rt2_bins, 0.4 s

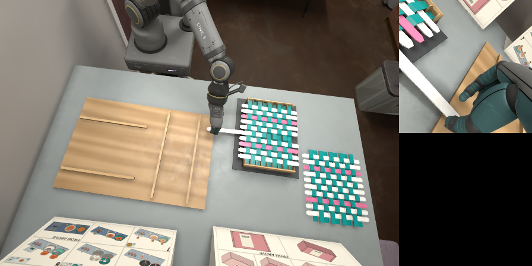R 461 318 44, 0 1 -100, 100 -3 0, 15, tips 13 20 105, 13 58 105, 5 37 62. Base. Camera 717 257 690, -33 1 -94, -10 99 5

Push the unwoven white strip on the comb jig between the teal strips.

0 128 128 122 126 127 125 215 128 129 128 128 130 128 128 128 128 128 128 128
